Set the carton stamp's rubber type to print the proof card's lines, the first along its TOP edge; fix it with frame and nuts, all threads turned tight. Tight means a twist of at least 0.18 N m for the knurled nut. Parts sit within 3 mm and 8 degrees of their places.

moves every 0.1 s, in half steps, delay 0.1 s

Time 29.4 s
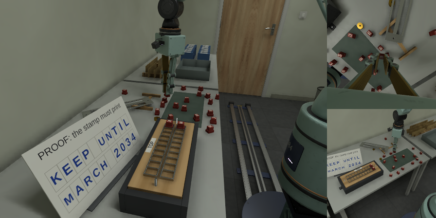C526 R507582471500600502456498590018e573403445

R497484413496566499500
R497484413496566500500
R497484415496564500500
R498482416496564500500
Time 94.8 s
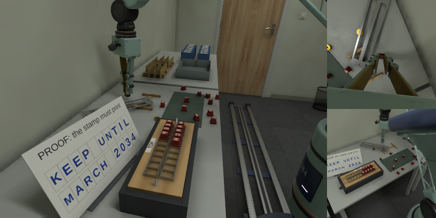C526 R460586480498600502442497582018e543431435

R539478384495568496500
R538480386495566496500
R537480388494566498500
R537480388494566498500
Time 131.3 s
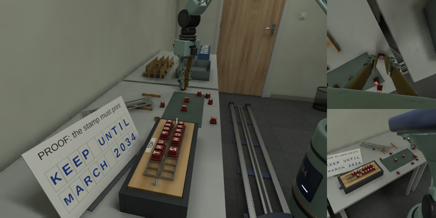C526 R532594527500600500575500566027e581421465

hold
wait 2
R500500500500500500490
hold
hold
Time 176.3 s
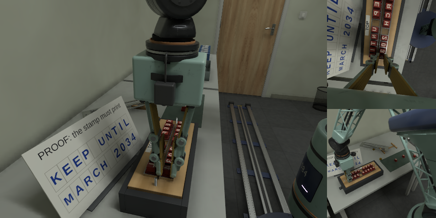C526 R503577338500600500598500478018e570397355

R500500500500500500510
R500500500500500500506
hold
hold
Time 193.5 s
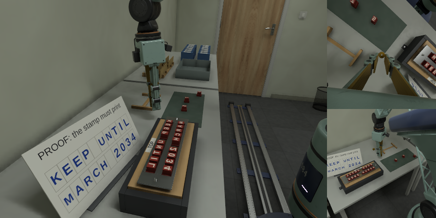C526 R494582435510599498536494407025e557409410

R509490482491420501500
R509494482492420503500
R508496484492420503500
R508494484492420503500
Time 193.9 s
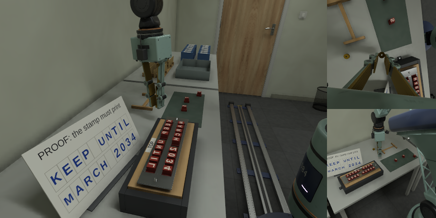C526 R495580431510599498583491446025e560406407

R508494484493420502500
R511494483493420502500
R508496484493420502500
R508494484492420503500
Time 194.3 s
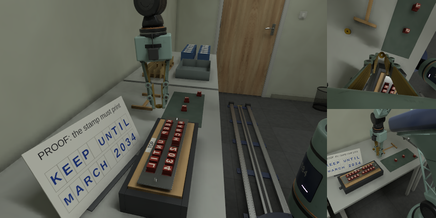C526 R498579427509600499600491504025e562404404

R508494484493422502500
R509494482493420502500
R509494482493420502500
R508494484493420502500
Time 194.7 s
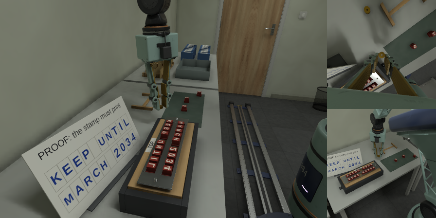C526 R499578424508600499579495561025e564402402

R508494484494420504500
R508496484495420502500
R510492485495420502500
R507494483495420502500
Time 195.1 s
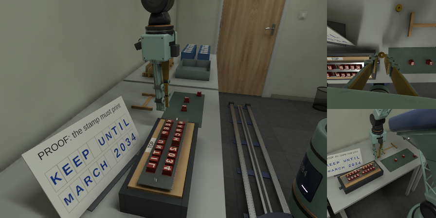C526 R501576420506600499529499596025e567400400

R509494482495420502500
R509496482495420502500
R510494485495420502500
R508494484495418502500
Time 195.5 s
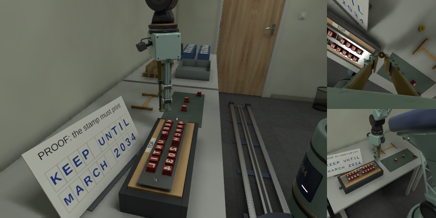C526 R503575416505600499469502595025e569398397

R508494484497420503500
R508494484497420503500
R509494482497420503500
R509494482497420501500
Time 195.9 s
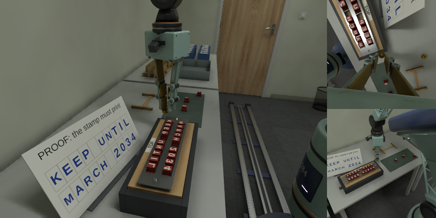C526 R505574413503600499419503559025e572396395

R509494482497420501500
R508494484497418501500
R508494484497418501500
R508494484497420501500
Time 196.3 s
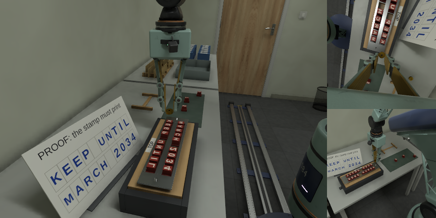C526 R507573409502600500400502501025e575394393

R508494484497420503500
R508494484497420503500
R509494482499420502500
R509496482499418502500
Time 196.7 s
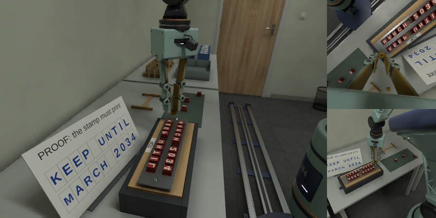C526 R509571406501600499418500443025e577393391

R508500486499424502500
R505508491498450499500
R502516494498474499500
R501516498
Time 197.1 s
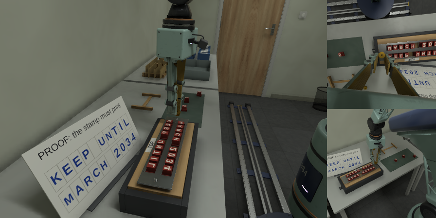C526 R511572402500600500458500409025e579392389

hold
R500502500
R500500500502500501500
hold
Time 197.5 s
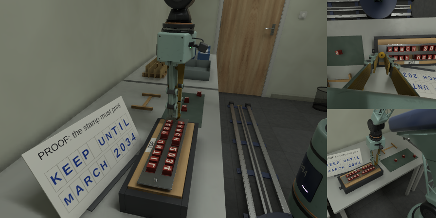C526 R511574402500600499462499408025e577393389

hold
R500500500500498500500
R500502500
R499504502
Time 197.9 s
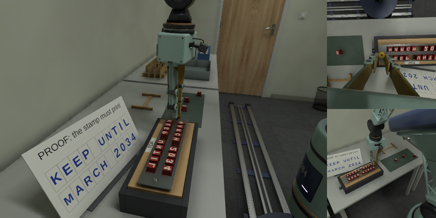C526 R511574402500600500462500407025e577393389

R500506500
R500508500
R500512500
R500512500
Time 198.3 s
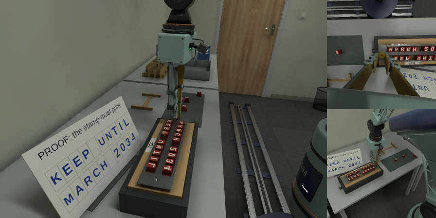C526 R511574402500600500463500407025e576393389

hold
hold
R500502500
hold
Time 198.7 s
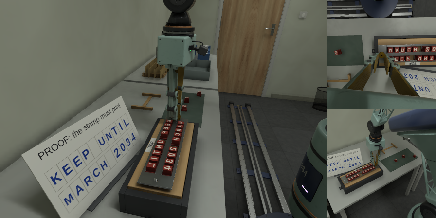C526 R511576402500600500463500407023e575393390

hold
R501502503500536500500
R504502506500570500500
R504502506500582500500
R505500504500582500500
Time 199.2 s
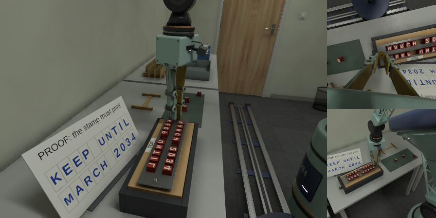C526 R511576403500600499440499420023e576393390

R505500504501582498500
R507500503501582498500
R506500502500580500500
R506500500500580500500
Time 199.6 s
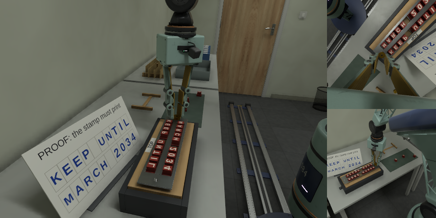C526 R512576404500600499405500470023e576393390

R506500500501580498500
R507500498501580498500
R505500498500580500500
R506500496498580499500
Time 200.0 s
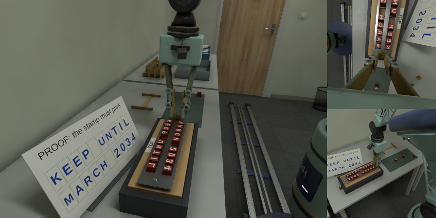C526 R514576404499600501405499530023e577392390

R504500495498580499500
R504500495498580499500
R502500494498580499500
R502500494498580499500
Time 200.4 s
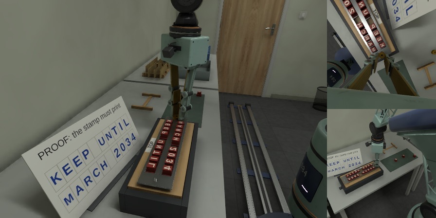C526 R515576403499600501439499579023e578392389

R500500494498580499500
R500500494498580499500
R500500494500570500500
R499500497500540500500
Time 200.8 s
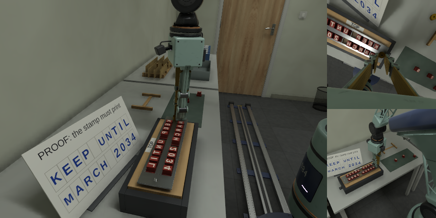C526 R515576401500600501496499600023e578392389

hold
hold
R500502500499500502510
R500502500499500502504
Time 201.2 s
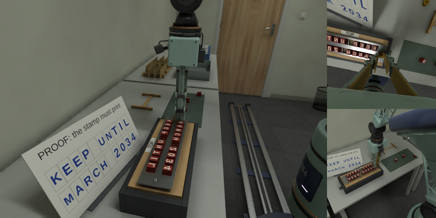C526 R515576401501600500513500599023e578392389

hold
R500500500
hold
R501500503500476500500
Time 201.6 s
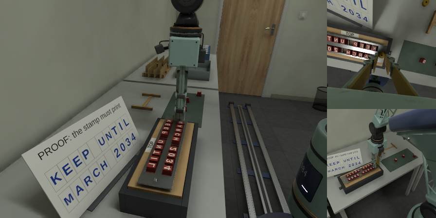C526 R515576401500600500514500599028e578392389

R502500505500444500500
R503498508500426500500
R502498507500422500500
R499500508500424500500
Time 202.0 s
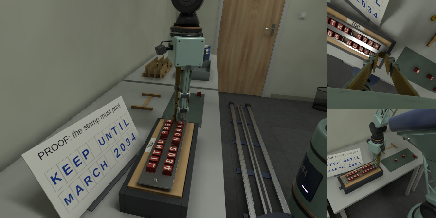C526 R516576402500600500479500598028e578392389

R496502509502424501500
R495500509502422501500
R493498506500420500500
R492500505500420500500
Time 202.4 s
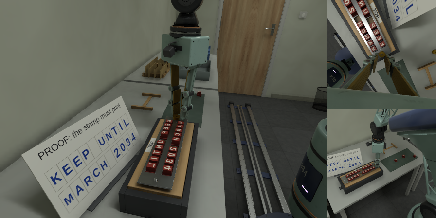C526 R515576404500600500428500569028e578392390

R490500503500420500500
R491500501502420501500
R491500501502420501500
R492500499500420500500
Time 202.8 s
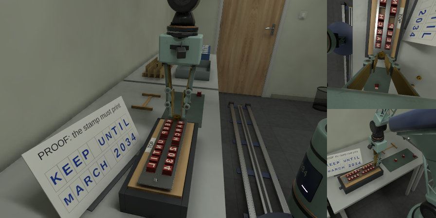C526 R513576404500600500401500515028e577393391

R492500499500420500500
R493500497500422500500
R493500497500422500500
R493502495500420500500
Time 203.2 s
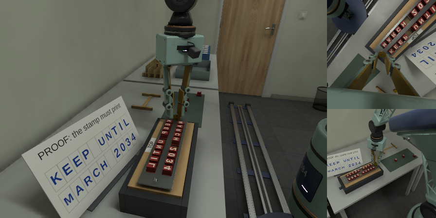C526 R511576404500600500411500455028e576393390

R497500492499418502500
R497500490499418502493
R500500494500444500500
R499500497500478500500
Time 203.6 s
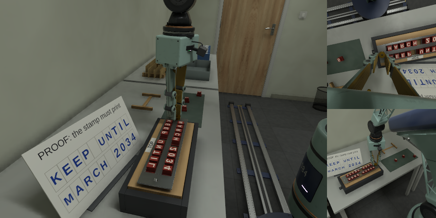C526 R511576403500600500453500411028e576393390

R500500500
R500500500498500499492
hold
R500500500500502500500
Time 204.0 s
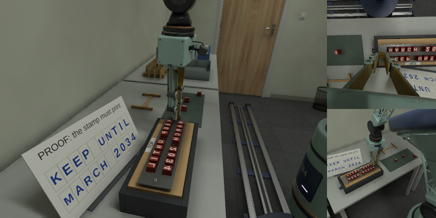C526 R510576402500600500463500407025e575393390

R502500501502526501500
R503500503500560500504
R504500506498578499500
R504500506500582500500
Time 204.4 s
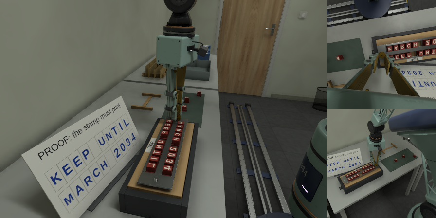C526 R511576403500600500444500417025e576393390

R505500504500580500500
R506500502501580498500
R507500503501580498500
R506500500501580498500
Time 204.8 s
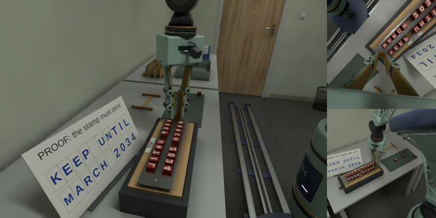C526 R512576404500600499406499465025e576393390

R506500500500580500500
R507500498500580500500
R505500498500580500500
R505500498501580498500
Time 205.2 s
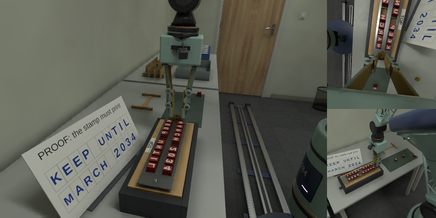C526 R514576404499600500403499526025e577392390

R504500495498580499500
R504500495498580499500
R502500494498580499500
R502500494498578499500
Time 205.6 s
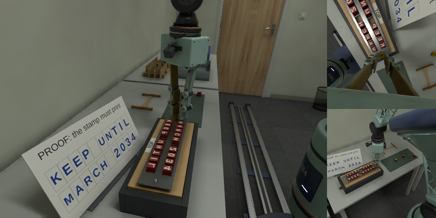C526 R515576403499600500436499577025e578392390

R500500494498578499500
R500500494498580499500
R498500495500576500500
R499500497499550502500
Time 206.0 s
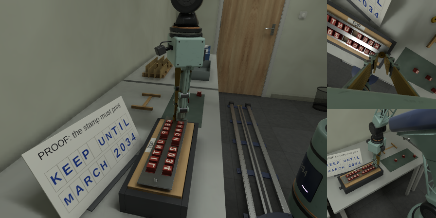C526 R515576401501600500491500600025e578392389

hold
hold
hold
hold
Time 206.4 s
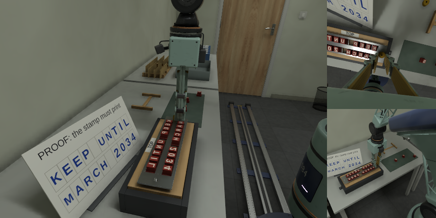C526 R516576401500600500513500599025e578392389

R497500501502500501510
R497500501500500500503
R499500502500484500500
R503500503500454500500
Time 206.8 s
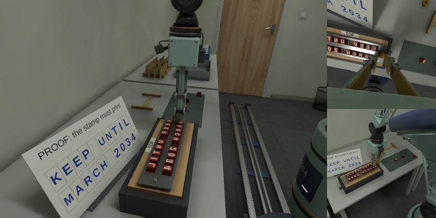C526 R515576401500600500514500599033e578392389

R504500506500430500500
R503500510500422500500
R499500508500422500500
R495500507500424500500
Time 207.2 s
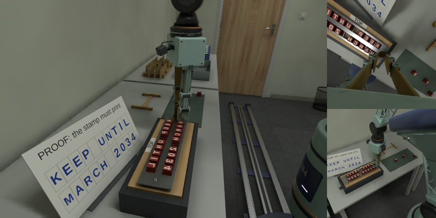C526 R516576402500600500469500595028e578392390

R495500507500422500500
R493500506500420500500
R492500505502420501500
R492500505501422503500
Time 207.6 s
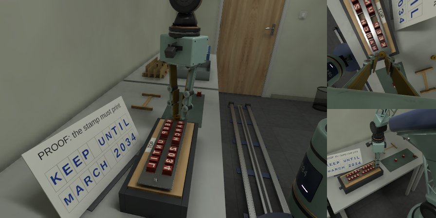C526 R515576404500600500420500561028e577392390

R492500503499422502500
R490500503500420500500
R489500500500420500500
R492500499500420500500
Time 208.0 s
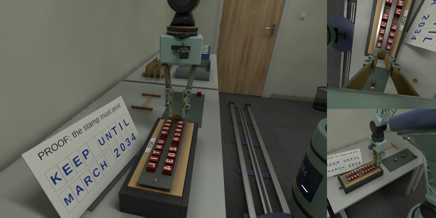C526 R513576405500600500400500504028e577393391

R494500498500420500500
R493500495500420500500
R493500495500420500500
R494500493500420500500
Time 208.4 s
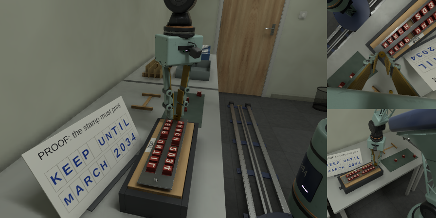C526 R511576404500600500416500446028e576393390

R497500490499418502500
R499500491499434502492
R501500496500466500500
hold
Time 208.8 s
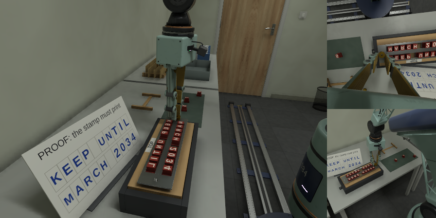C526 R510576402500600500459500409028e575394390

R500500500
hold
hold
R500500500500516500493
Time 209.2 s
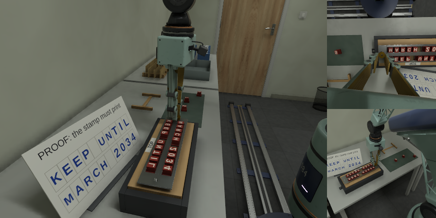C526 R511576402500600500463500407025e575394389

R501500503500550500500
R504500506500576500500
R504500506500582500504
R505500504500580500500
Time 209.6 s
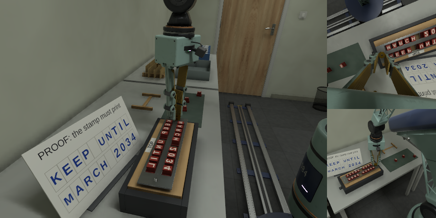C526 R511576403500600500429500430025e575393390

R505500504500580500500
R506500502500580500500
R506500502501580498500
R506500500501580498500
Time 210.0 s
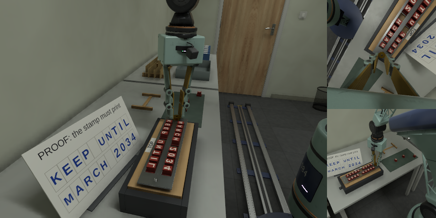C526 R512576404500600500401499483025e576393390

R506500500500580500500
R505500498500580500500
R505500498500578500500
R503500497499578497500
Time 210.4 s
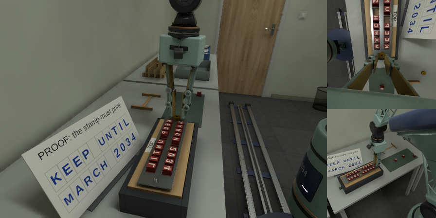C526 R514576404499600500410499543025e577392390

R504500495498580499500
R502500494498580499500
R502500494500580500500
R500500494500580500500
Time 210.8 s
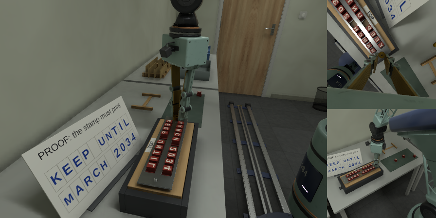C526 R515576402500600500451500587025e578392390

R500500494500580500500
R498500493497580501500
R498500495497558501500
R498500499499524502500
